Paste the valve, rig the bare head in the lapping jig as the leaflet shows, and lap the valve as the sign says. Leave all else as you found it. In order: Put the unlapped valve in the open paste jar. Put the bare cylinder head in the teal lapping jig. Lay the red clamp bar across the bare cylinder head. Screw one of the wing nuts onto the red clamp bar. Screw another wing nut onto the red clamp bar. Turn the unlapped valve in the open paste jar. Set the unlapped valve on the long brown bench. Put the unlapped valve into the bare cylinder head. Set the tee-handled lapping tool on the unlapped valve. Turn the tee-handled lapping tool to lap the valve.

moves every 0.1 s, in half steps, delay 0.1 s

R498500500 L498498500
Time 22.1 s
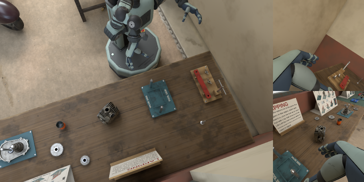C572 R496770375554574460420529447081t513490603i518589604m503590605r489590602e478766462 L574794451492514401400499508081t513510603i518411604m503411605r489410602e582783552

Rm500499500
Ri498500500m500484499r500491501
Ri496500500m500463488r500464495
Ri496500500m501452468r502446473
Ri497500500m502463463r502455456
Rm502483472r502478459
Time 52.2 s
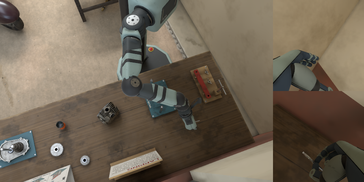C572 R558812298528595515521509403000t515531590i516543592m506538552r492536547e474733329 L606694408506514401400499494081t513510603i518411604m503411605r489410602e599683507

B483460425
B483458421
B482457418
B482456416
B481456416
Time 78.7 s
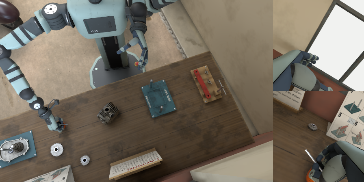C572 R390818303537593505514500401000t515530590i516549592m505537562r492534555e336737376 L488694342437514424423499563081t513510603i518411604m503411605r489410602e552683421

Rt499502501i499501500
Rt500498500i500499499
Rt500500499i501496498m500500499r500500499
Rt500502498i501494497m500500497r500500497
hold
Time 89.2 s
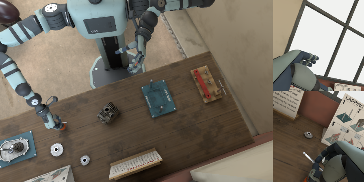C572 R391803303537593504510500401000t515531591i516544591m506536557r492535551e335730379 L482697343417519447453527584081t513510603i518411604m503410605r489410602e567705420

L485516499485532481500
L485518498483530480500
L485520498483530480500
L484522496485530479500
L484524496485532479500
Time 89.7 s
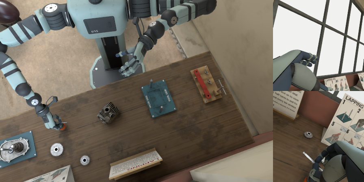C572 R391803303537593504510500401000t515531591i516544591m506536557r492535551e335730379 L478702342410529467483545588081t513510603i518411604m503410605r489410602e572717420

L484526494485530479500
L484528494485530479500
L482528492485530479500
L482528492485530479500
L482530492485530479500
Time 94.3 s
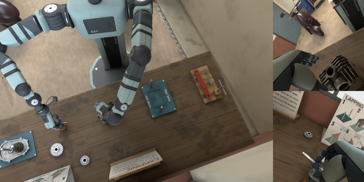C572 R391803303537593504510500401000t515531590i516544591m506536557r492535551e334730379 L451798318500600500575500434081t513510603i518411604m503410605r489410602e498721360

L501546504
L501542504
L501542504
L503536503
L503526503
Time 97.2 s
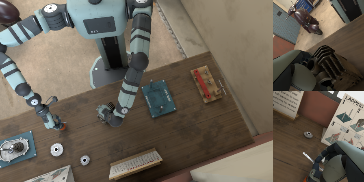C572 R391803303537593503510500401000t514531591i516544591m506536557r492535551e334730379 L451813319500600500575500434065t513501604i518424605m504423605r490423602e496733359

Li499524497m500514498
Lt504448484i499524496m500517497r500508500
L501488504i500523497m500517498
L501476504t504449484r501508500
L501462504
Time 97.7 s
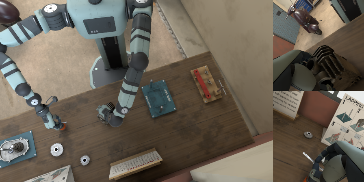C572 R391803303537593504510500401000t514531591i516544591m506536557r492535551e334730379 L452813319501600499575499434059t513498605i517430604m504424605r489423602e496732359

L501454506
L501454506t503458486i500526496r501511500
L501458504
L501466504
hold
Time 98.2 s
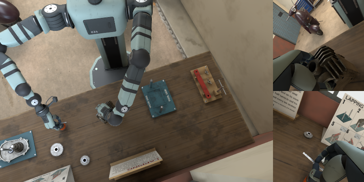C572 R391803303537593504510500401000t514531591i516544591m506536557r492535551e334730380 L452804319500600499575499434049t513490604i516429605m505429605r489423602e498725360

hold
hold
L522482507498492499500
Rt501502498 L544470512497482497500
R503496503500500500500 L569458522497472497500
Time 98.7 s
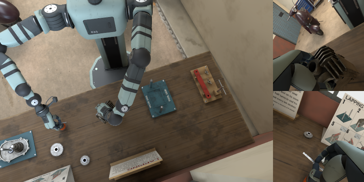C572 R391804302537593504510500401000t514531591i516544591m506536557r492535551e334730380 L453803319501600499576499435049t513490604i516429605m505429605r489423602e499723360

R503496505 L580454534497468495500
L586450541499464494500
L583452543499464494500
L580452542501464494500
L582452540501464494500
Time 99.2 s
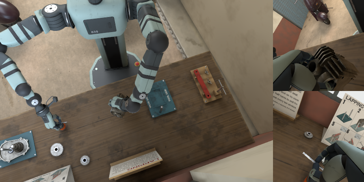C572 R392803303537593504510500401000t515531590i516544591m506536557r492535551e334730380 L473793326506600498591494460049t513490604i516429605m505429605r489423602e517703368

R500498502 L585448537499464494500
L587446534499464496500e567458564
L588442530500464498500
L589440525500464500500
L590438521498464499500
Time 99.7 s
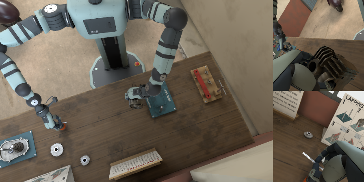C572 R391803303537593504510500401000t515531590i516544591m506536557r492535551e334730379 L494782334510599500599490491049t513490604i516429605m505429605r489423602e534690385

L588442522498466499500
L587458528498466499500
L581482536500468498500t502458486i502526496m498510498
L559518529500476498500
L531548519500488498500
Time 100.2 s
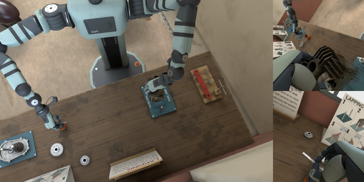C572 R391803303537593504510500401000t515531590i516544591m506536557r492535551e334730379 L517772341511599501597489523049t513490604i516429605m505429605r489423602e546684404

L510568508500496498500
L500574502
L499570502
L497562505
L499552506
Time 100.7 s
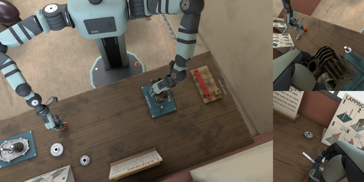C572 R392804302537593504510500401000t515531590i516544591m506536557r492535551e335730379 L522790342512599502595488528049t513490604i518429605m505429605r489423602e549691399

L497542505
L499530502e507530480
L497520503
L499508502
hold
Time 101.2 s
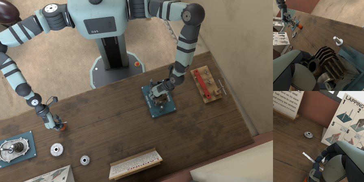C572 R392803302537593504510500401000t515531590i516544591m506536557r492535551e334730379 L522802343512599501595488528049t512490604i518429605m505429605r489423602e551699393

hold
hold
L499492504
hold
L497492503
L495492503
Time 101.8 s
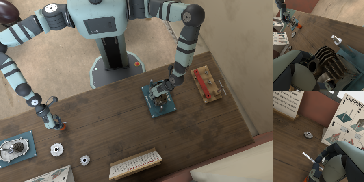C572 R392803303537593504510500401000t515531590i516544591m506536557r492535551e334730379 L522803343512599501595488528049t512490604i518429605m505429605r489423602e551699393

hold
Lt504458486m497511498r502511500
hold
hold
L500498500500498500500
Rt500502500 L500504498500496500500
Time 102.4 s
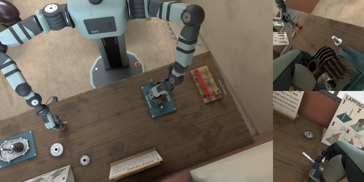C572 R392803303537593504510500401000t515531590i516544591m506536557r492535551e334730379 L521803343512599501595488528049t513490604i518429605m505429605r490423602e551699392

L500508498
L500508500500498500500
L499506502
L499504502
hold
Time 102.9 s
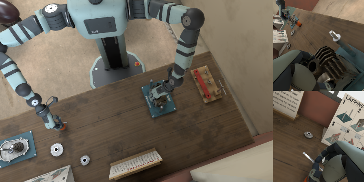C572 R392803302537593504510500401000t515531590i516544591m506536557r492535551e334730379 L522807342512599502595488530049t513490604i518429605m505429605r490423602e551702390

L499496504
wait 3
L499498504t505458486m496511498
L499500504
hold
hold
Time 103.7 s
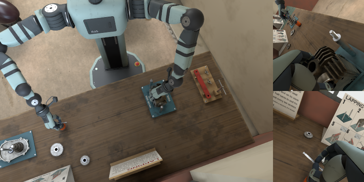C572 R391803303537593504510500401000t515531590i516544591m506536557r492535551e334730379 L521807342512599502595488530049t512491604i518429605m504429605r490423602e551702390

L501500504
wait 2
L500498502
L500494502
L500494500t507457486
L500494498
L498496499
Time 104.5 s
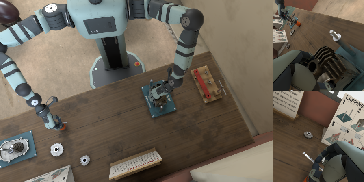C572 R392803303537593504510500401000t515531590i516544591m506536557r492535551e334730379 L521807342512599503595487530049t513491604i518429605m504429605r490423602e551702390

L498498500
L498500500
hold
hold
L499498502
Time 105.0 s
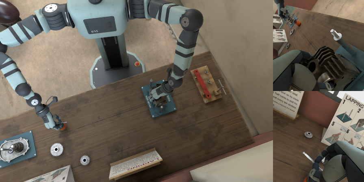C572 R391803303537593504510500401000t515531590i516544591m506536557r492535551e335730379 L521808341513599503594487530049t514491604i518429605m504430605r490424602e550702389

L499500502
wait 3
L499502502
hold
hold
L500500502
hold
hold
L501496504
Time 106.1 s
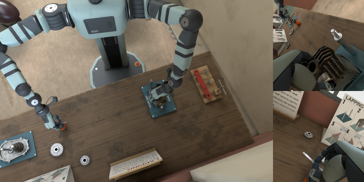C572 R391803303537593504510500401000t515531590i516544591m506536557r492535551e335730379 L521808341513599503594486530049t513491604i518429605m504430605r490424602e550702389

L499490502
L498488500
L498484499
hold
hold
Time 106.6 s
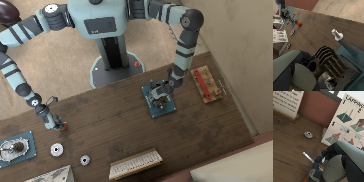C572 R392803302537593504510500401000t515531590i516544591m506536557r492535551e334730379 L521807341512599502595488530049t515491604i518429605m504430605r490424602e551702390

hold
hold
Lt503457485m497510497
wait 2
L499490502
hold
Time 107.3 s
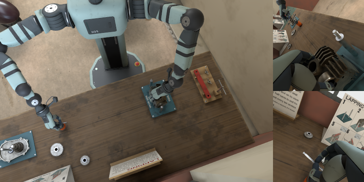C572 R392803303537593504510500401000t515531590i516544591m506536557r492535551e334730379 L521806341512599502595488530049t514491604i518429605m504430605r490424602e551702390

hold
hold
L499494502502504500500
L499494502504508501500t502457486
L499494502502508501500
L499494502
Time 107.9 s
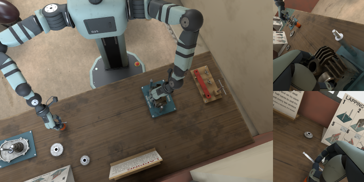C572 R392803302537593504510500401000t515531590i516544591m506536557r492535551e334730379 L521807341511599503596488526049t513491604i518429605m504430605r490424602e550702389

L499496502
L499498502
L499500502
L499500502
L500502502
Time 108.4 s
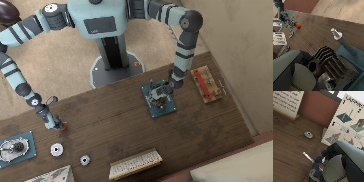C572 R392803303537593504510500401000t515531590i516544591m506536557r492535551e334730379 L521807341511599503596488526049t513491604i518429605m504430605r490423602e550703388

L500504502
hold
hold
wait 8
L501502504500498502500
L503502505499498504500
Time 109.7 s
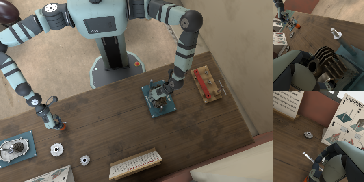C572 R392803303537593504510500401000t515531590i516544591m506536557r492535551e335730379 L521807341511599503596489526049t513491604i518429605m504430605r490424602e550703388

L505500505499498504500
L506500507499498504500
L505498505
L503496505
L503496505
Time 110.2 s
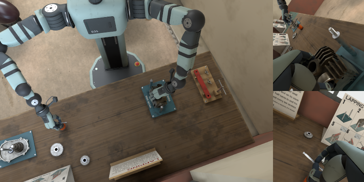C572 R391803303537593504510500401000t515531590i516544591m506536557r492535551e334730379 L522808341506600502596494527049t513490604i518429605m504429604r490423602e553705390

L503496505
hold
L499496502
L497498503501500496500
L495498503
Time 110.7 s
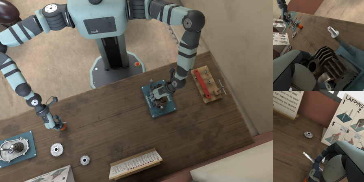C572 R391803303537593504510500401000t515531590i516544591m506536557r492535551e334730379 L522808341507600502596493527049t513491604i518429605m504429605r490423602e553704390

L494500501501500496500
L494500501501500496500
L497502503501500496500
L499502502
hold
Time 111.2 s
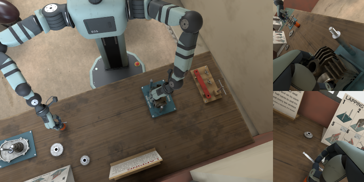C572 R391803303537593504510500401000t515531590i516544591m506536557r492535551e334730379 L521809341512599503595488527049t512491604i518429605m504429604r490423602e550703388

Lt505457486m497509499r501510499
hold
hold
L500492502
hold
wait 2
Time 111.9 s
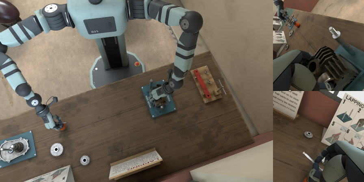C572 R392803302537593504510500401000t515531590i516544591m506536557r492535551e335730379 L521809341512599504595488527049t513491604i518429605m504429605r490423601e550703388

L499492504500500500500
hold
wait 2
L499498502t503469493i500519499m498507499r501508500
Lt501491499i500506500m499502499r500502500
Lt500501500i500500501m500499500r500499500
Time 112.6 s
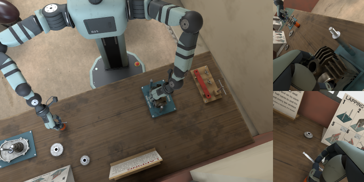C572 R392803303537593504510500401000t515531590i516544591m506536557r492535551e334730379 L521809341512599504595488527049t513491604i517428605m504429605r490423601e550703388

Li501500500
Lt500501500i501500500m500498500r500499500
Li501500500r500498500
Lt500502500i500498500m499495500r500496500
Lt500508500i500494500m499491500r500493500
Lt500512500i500490500m499486500r500493500
Lt500515500i500490500m499483500r500491500
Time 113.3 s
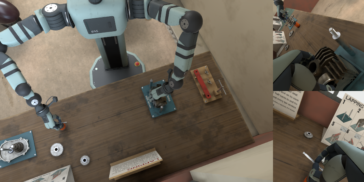C572 R391803303537593504510500401000t515531590i516544591m506536557r492535551e335730379 L521809341512599504595488527067t513499604i518420605m503420605r490416602e550703388

Li500491499
Lt500507499i500495499m500495500
Lt500502499
hold
Lm500501500
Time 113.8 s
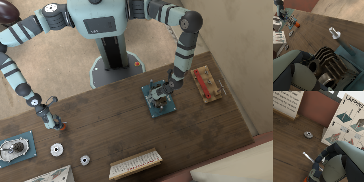C572 R391803303537593504510500401000t515531590i516544591m506536557r492535551e335730379 L521809341512599504595488527081t513510603i518411604m503409605r490410602e550703388

hold
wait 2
L500494502
L500488502
L500470502
L500452502
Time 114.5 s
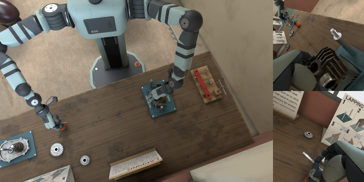C572 R391803303537593504510500401000t515531590i516544591m506536557r492535551e335730379 L521807341512599504595488527081t513511603i518411604m503410605r490410602e550703388

L500442502498500500500
L499440504
L500440502
L500444502
L500458502
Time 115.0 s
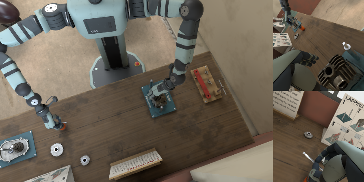C572 R391803303537593504510500401000t515531590i516544591m506536557r492535551e335730379 L521792341511599503595488527081t513511603i518411604m503410605r490410602e549694395

Rt501503498i500498500 L500472502
L500486502
L500494502
hold
hold
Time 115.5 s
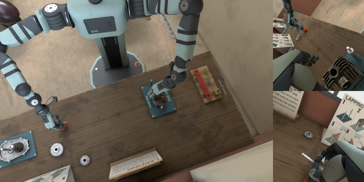C572 R391803303537593504510500401000t515531590i516545592m506536557r492535551e335730379 L521787341511599503595488527081t513511603i518411604m503410605r490410602e548691398

hold
hold
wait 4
Rt500502499i501497498
hold
hold
